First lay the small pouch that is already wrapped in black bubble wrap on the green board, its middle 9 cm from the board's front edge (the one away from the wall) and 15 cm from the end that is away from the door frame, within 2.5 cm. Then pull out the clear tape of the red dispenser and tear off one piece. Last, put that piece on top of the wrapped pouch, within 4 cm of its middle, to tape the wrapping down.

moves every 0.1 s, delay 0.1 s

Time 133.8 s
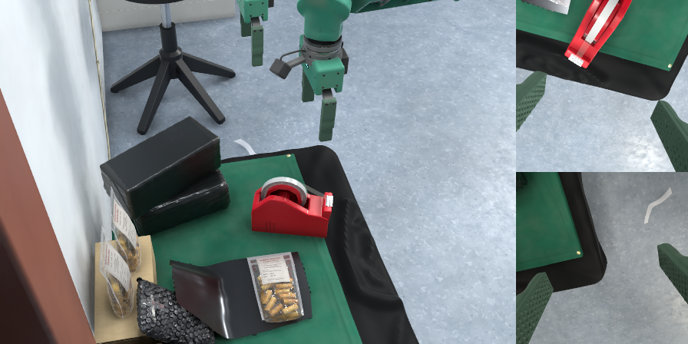C545 R494690528500600500478500597104e551632603 L525686466500600500478500598104e609625510

hold
L499504499500501500500
L496510497500503500500
L492520495500507500500
L489529493500510500500
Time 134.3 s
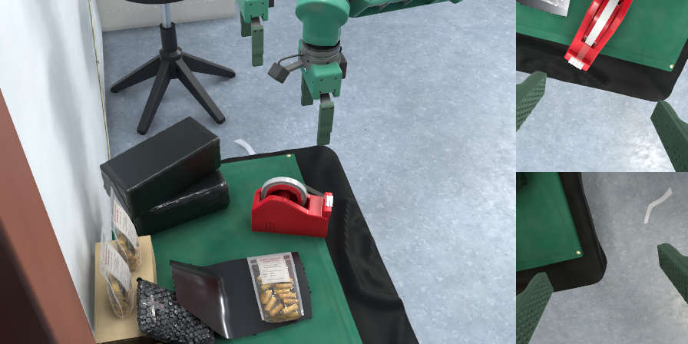C545 R494690528500600500478500597104e551632603 L524689465500600500481500598104e608626510

L486536491500512500500
L485539489500513500500
L485539489500513501500
L486536490499512501500
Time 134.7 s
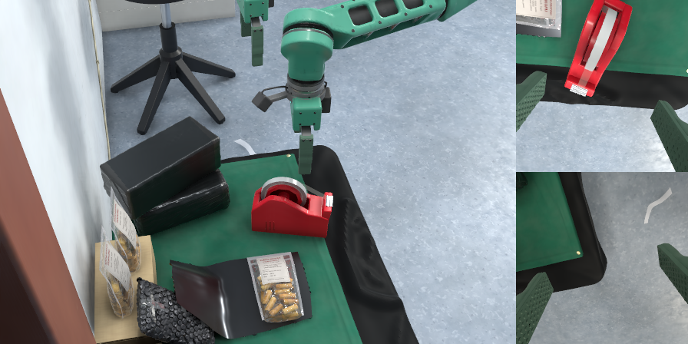C545 R494690528500600500478500597104e551632603 L518705461501600501499499600104e601630507

L489529493499509501500
L493520495500507500500
L496512497500504500500
hold
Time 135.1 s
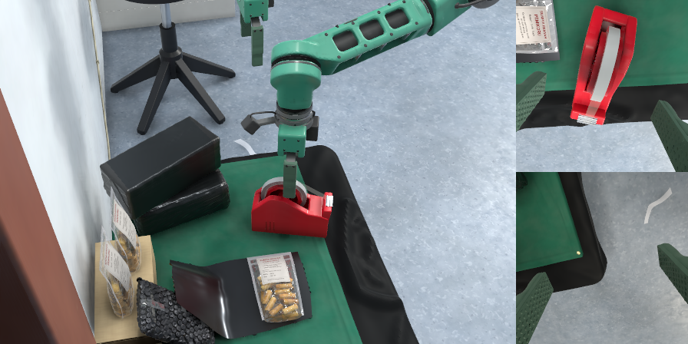C545 R494690528500600500478500597104e551632603 L514716458500600501512499599104e595633503

hold
L500501500500500500481
L500508500
L499516500
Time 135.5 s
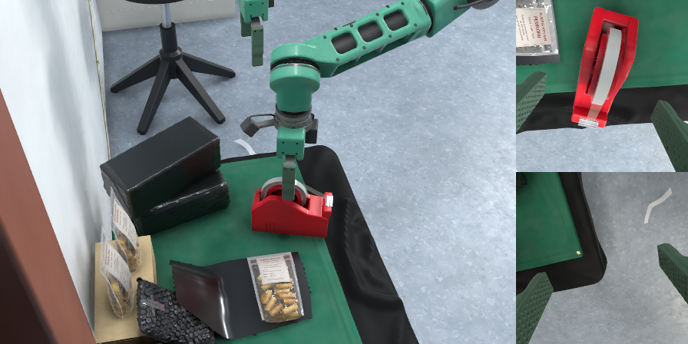C545 R494690528500600500478500597104e551632603 L514717458500600500512500599104e594633503

L500525500
L500531500
L500533500
L500532500
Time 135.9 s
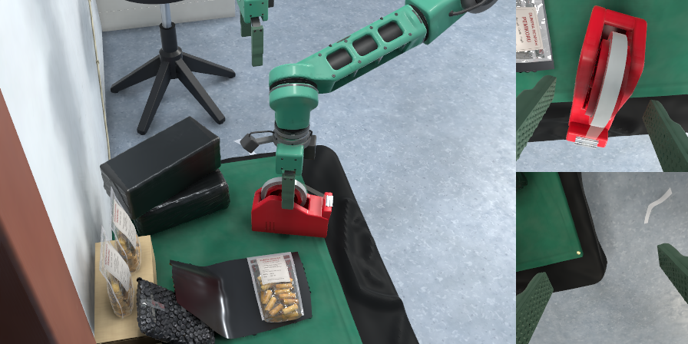C545 R494690528500600500478500597104e551632603 L514728458501600501512499599085e592634502

L500526500
L500519500499500501500
L500510500
hold
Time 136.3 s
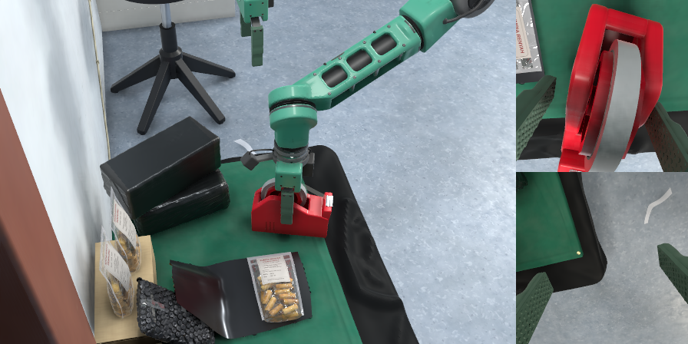C545 R494690528500600500478500597104e551632603 L514738458500600500512500599085e589636500

L500500500
L500500500500500500460
hold
hold
hold
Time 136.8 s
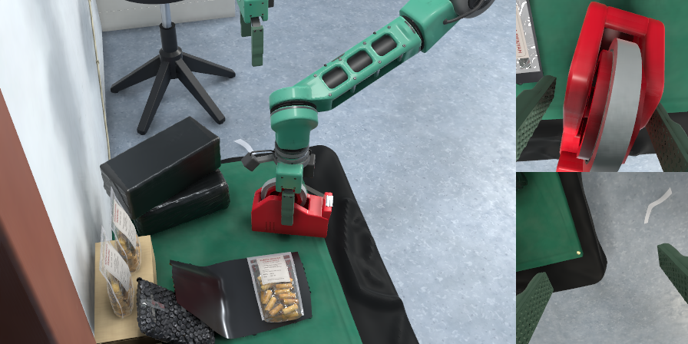C545 R494690528500600500478500597104e551632603 L514738458500600500512500599085e589636500

hold
hold
hold
hold
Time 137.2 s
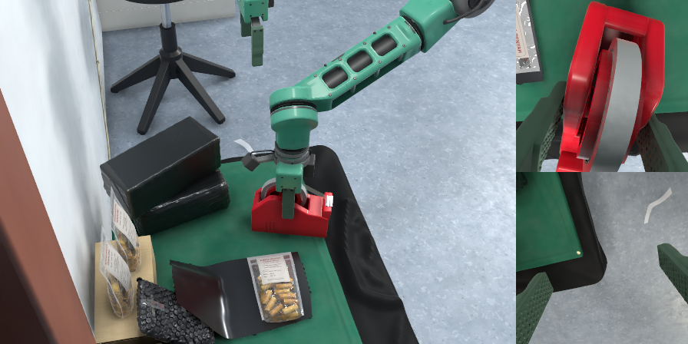C545 R494690528500600500478500597104e551632603 L514738458500600500512500599057e589636500

hold
hold
L500499500
L500498500
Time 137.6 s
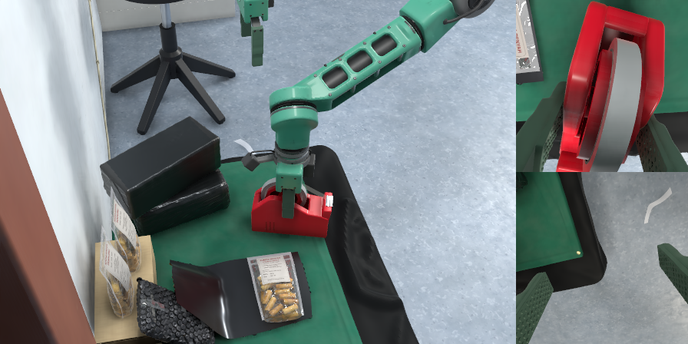C545 R494690528500600500478500597104e551632603 L514738458500600500512500599057e589636500

L500495500
L500493500
L498490499
hold
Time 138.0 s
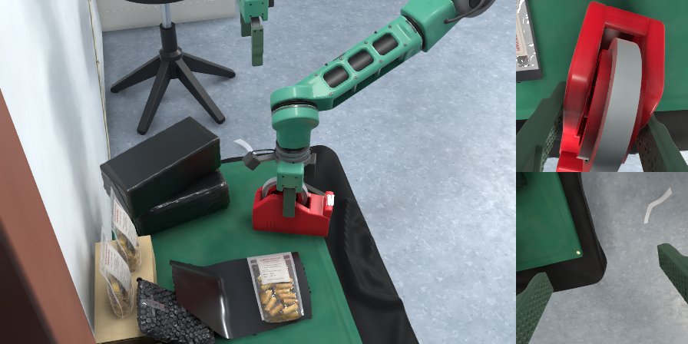C545 R494690528500600500478500597104e551632603 L514738459500600500512500599056e590636500

L498492497
hold
L499495499
hold
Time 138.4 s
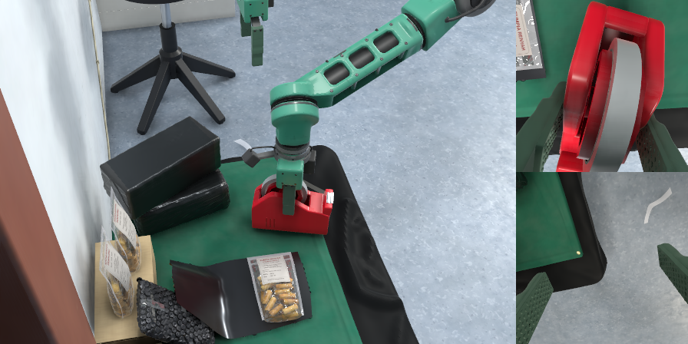C545 R494690528500600500478500597104e551632603 L514736458500600500512500599056e590635501

L498497497500497500500
L496497491500493500500
L495497485500489500500
L495496482500487500500
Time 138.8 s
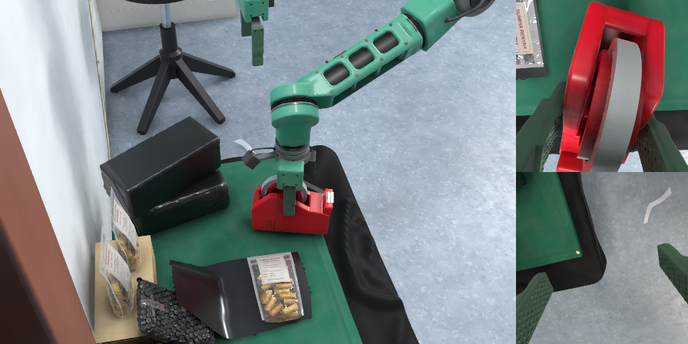C545 R494690528500600500478500597104e551632603 L514736457500600500507500600056e589635500

L496497483500486499500
L496498485500488499500
L497501490500492500500
L498503495
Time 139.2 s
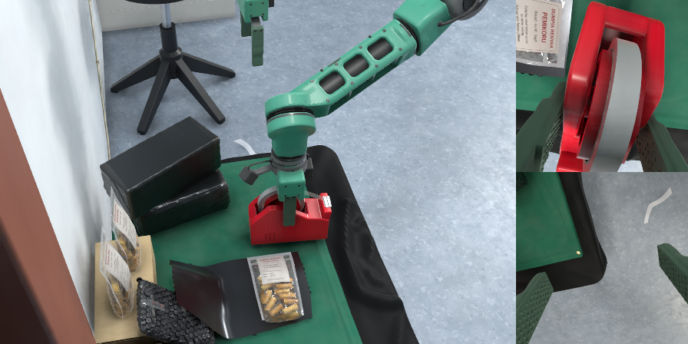C545 R494690528500600500478500597104e551632603 L512736451501600500488500599056e585636498

L500503499
hold
hold
L499497499
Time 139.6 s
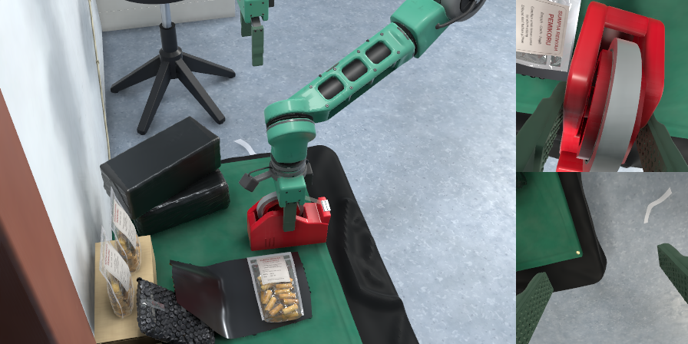C545 R494690528500600500478500597104e551632603 L512738450500600500485500599056e584636497

hold
hold
hold
L500500499500499500528
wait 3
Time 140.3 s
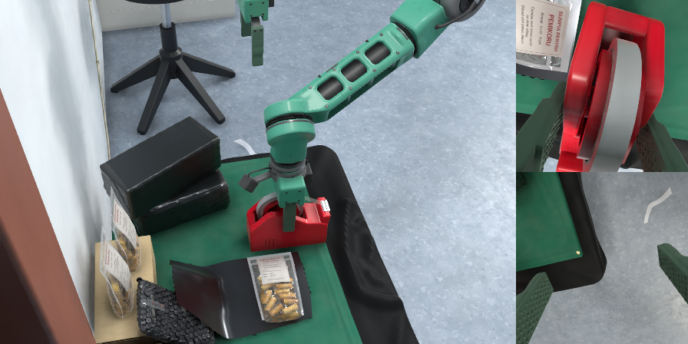C545 R494690528500600500478500597104e551632603 L511738450500600500484500599056e583636497

hold
hold
hold
hold
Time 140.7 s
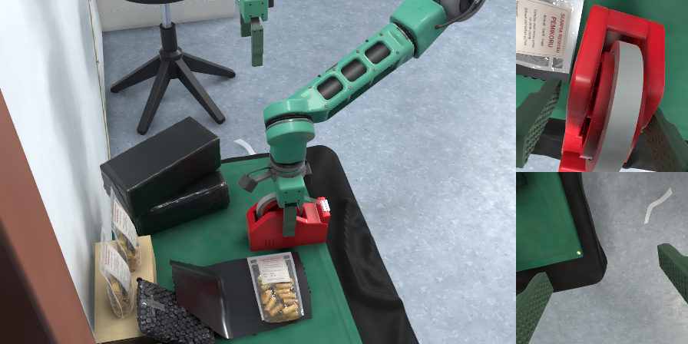C545 R494690528500600500478500597104e551632603 L511738449500600500484500599080e583636497

hold
hold
L500496500500500500519
L500489500
L500478500
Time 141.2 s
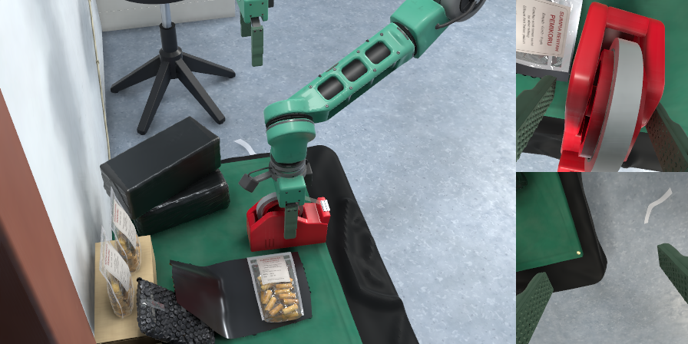C545 R494690528500600500478500597104e551632603 L512738449500600500484500599085e584636497

L500466500
L500460500
L500459500
L500465500
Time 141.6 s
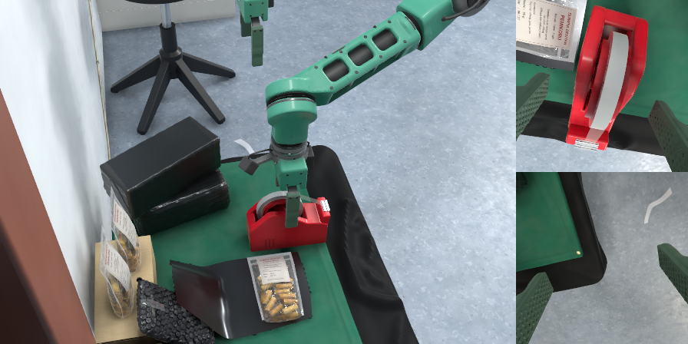C545 R494690528500600500478500597104e551632603 L512725450499600500484500599102e588634500

L499474500
L499485500
hold
L500499500
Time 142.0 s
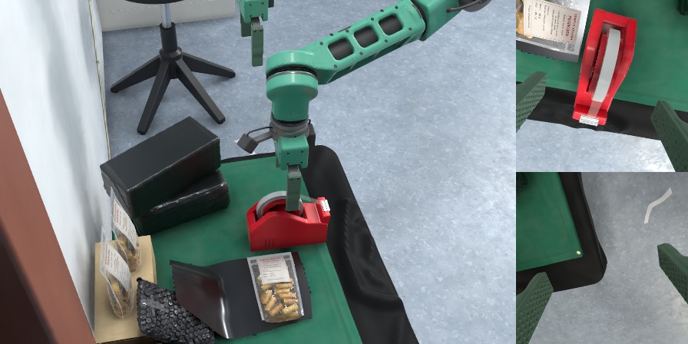C545 R494690528500600500478500597104e551632603 L511713449500600500484500599104e589633501

L501500500
hold
B500501500
B503507497
B507518493
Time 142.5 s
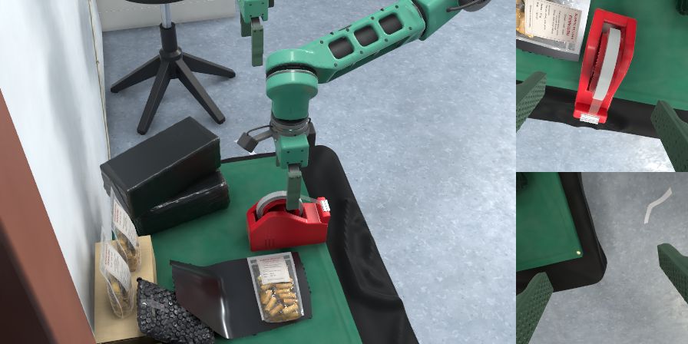C545 R494690528500600500478500597104e551632603 L512713449500600500484500599104e589633501

B513530488
B517541484
B521550481
B523555480
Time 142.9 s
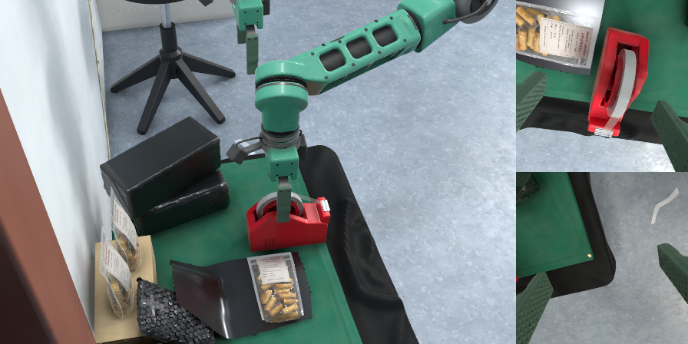C545 R491690519500600500481500598104e551632591 L506713440500600500488500599104e585633487

B524556479
B523554479
B521549480
B518542483
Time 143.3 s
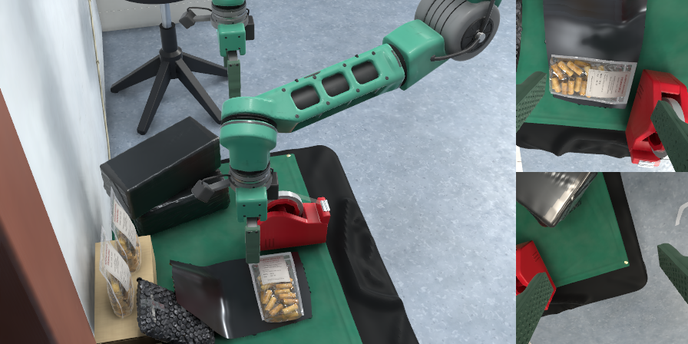C545 R484690497500600500487500599104e548632566 L493713417500600500494500600104e576633461

B513532488
B508520493
B503508497
hold
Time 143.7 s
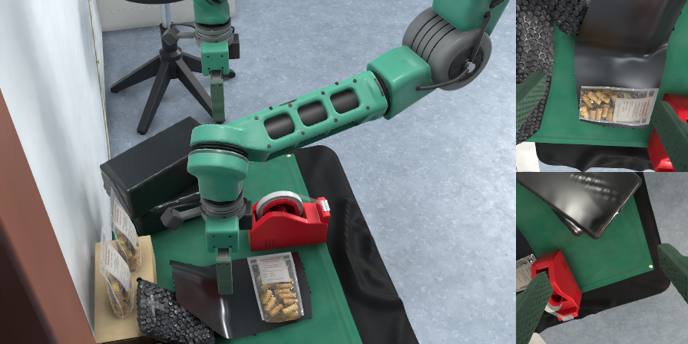C545 R478690483500600500491500600104e546632551 L485713403500600500498500600104e569633445

hold
hold
hold
hold
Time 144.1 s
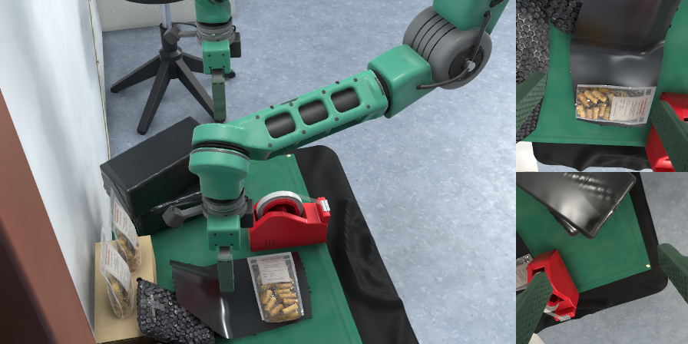C545 R479690486500600500491500600104e546632551 L485713405500600501498499600104e569633445

hold
hold
R502500510 L499500500501497500500
R503500518 L497500496501493499500
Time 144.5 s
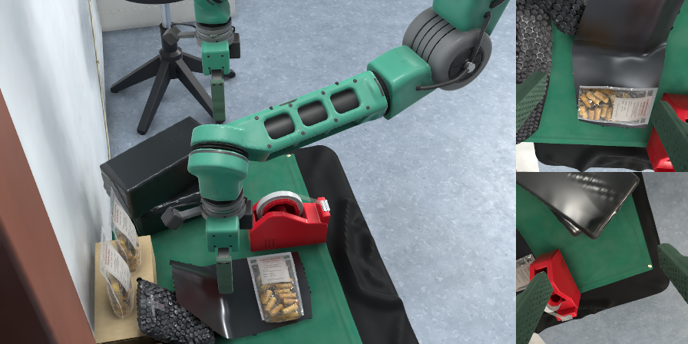C545 R479690485500600500491500600104e546632551 L485713404500600500498500600104e569633445

R504500528 L494500494502488498500
R505500535 L493500493503485497500
R506500538 L491499492503483498500
R506500538 L491499491503482498500
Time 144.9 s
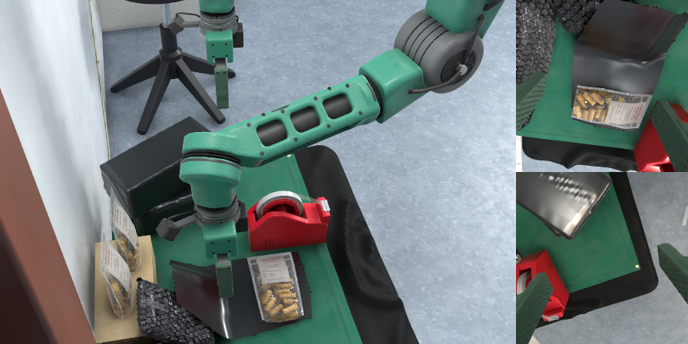C545 R480690495500600500491500600104e552633557 L483713402502600504483497598104e565633442

R506500538 L491500490503481497500
R506500538 L491500490503481497500
R506500538 L490500491503481497500
R506500538 L490500491503481497500
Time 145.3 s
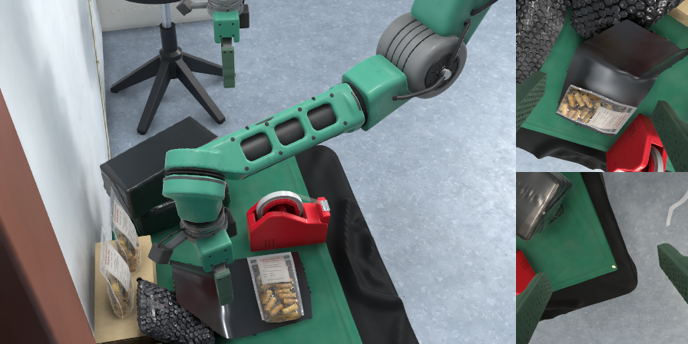C545 R482689512500600499491500600104e561632564 L479713398504600509457494590104e558632438

R506501538 L491500491503481497500
R506501537 L490499491503482497500
R506500537 L490499491503482497500
R506500538 L490499491503481498500
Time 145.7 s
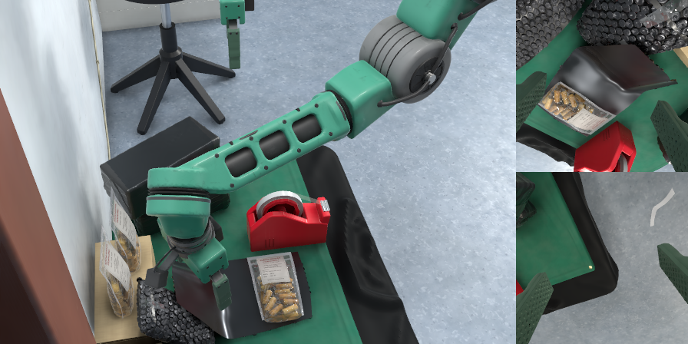C545 R485690528500600499491501600104e571631567 L475713395505599515433492574104e551631434

R506500538 L491500491503481498500
R506500538 L491500491503481497500
R506500537 L490500491503482497500
R506500537 L489500490503482498500
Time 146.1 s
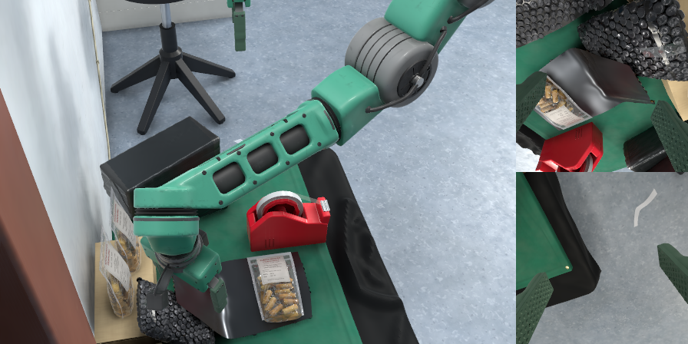C545 R487689544500600499491501600104e579629566 L471713391504598521415492552104e545629429

R506500538 L489500490504481498500
R506500537 L490499490504481497500
R505500530 L489499491503481497500
R503500522 L489499491503481497500
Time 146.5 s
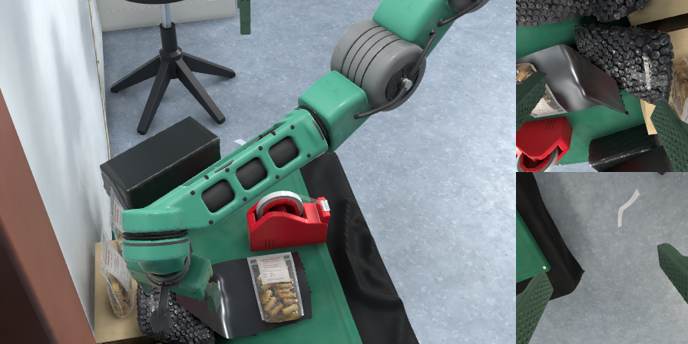C545 R490689559500600499491501600104e584627560 L467713387501596527404494527104e539626424

R501500512 L490500491503482497500
L489500490503482498500
L489500491503482498500
L491499491502484498500
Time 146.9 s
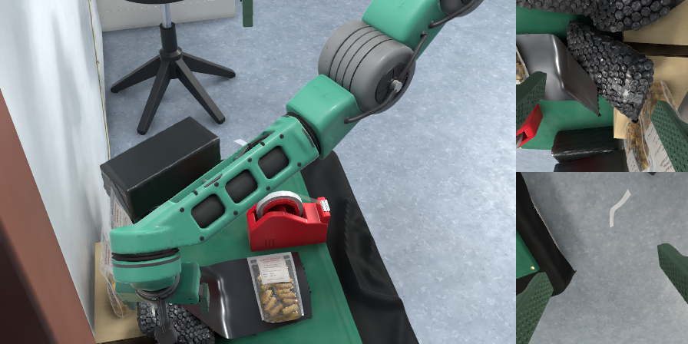C545 R490689565500600500491500600104e585627557 L462713383497595532400497500104e535623419

L493500493502488498500
L495500496501492499500
L497500498501495500500
L499500500500498500500
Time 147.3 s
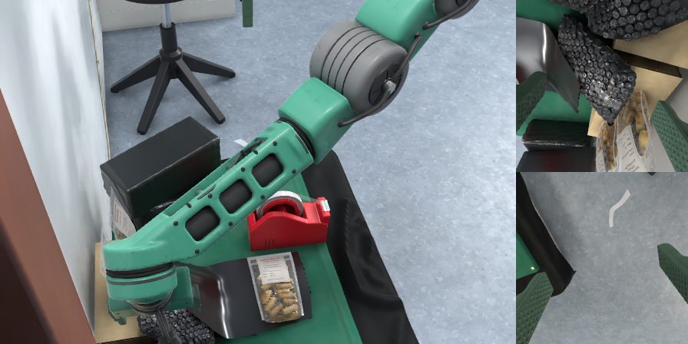C545 R490689565500600500491500600104e585627557 L459713380494594534402500481104e532621415

hold
hold
L500499500
L500503500500501500486
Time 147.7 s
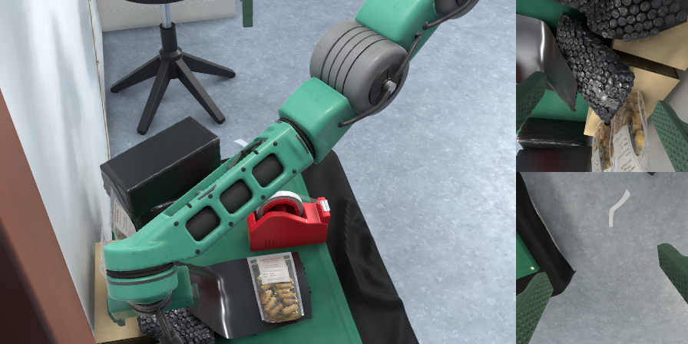C545 R490689565500600500491500600104e585627557 L459713380493594534402500479104e532621415

L500510502
L499517505500500500500
L499523507
L498525507
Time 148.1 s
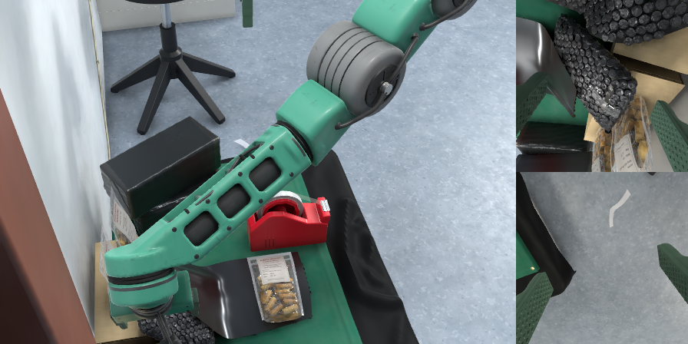C545 R490689565500600500491500600104e585627557 L459718381493594534402500480098e531621415

L499526507
L499523506
L499519505
L500511504500500500485
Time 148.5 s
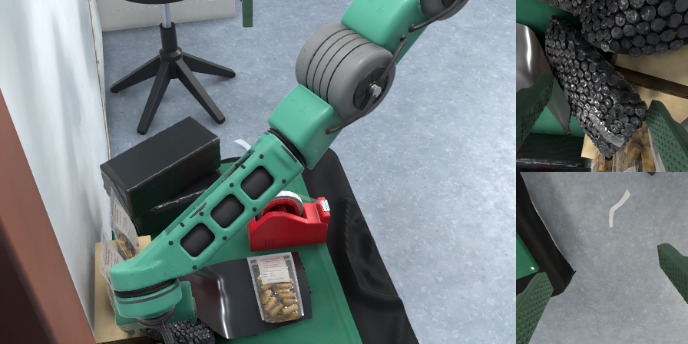C545 R490689565500600500491500600104e585627557 L458728384493594534402500480090e527621413

L503504503
L506499503500500500470
L509497505
L511496506500500500460
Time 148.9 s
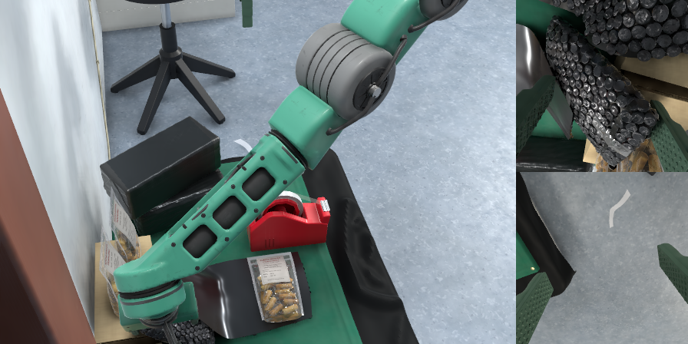C545 R490689565500600500491500600104e585627557 L460730385493594534402500480083e527621413

L511496506500500500466
L510497506500500500460
L508497505
L507498503500500500468
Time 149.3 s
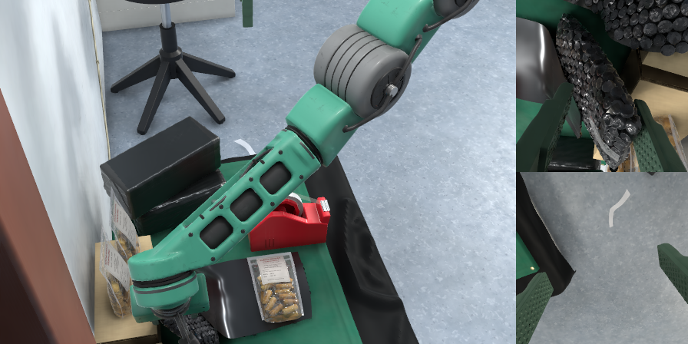C545 R490689565500600500491500600104e585627557 L464728388493594534402500479048e534625418

L504498502
hold
hold
L500500500500500500497
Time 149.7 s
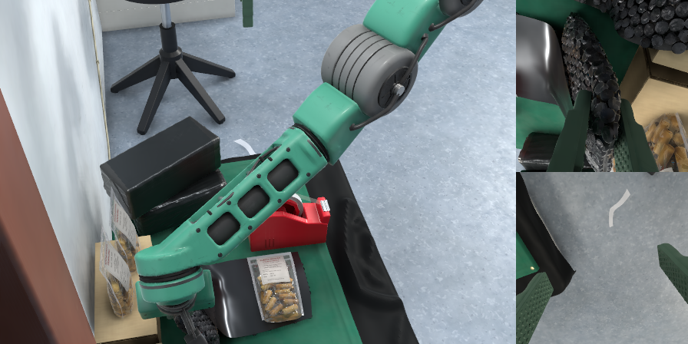C545 R490689565500600500491500600104e585627557 L465727389493594533402500479021e536626420

L500500500500500500490
L501500500500500500491
L500500500500500500493
L500500500500500500495
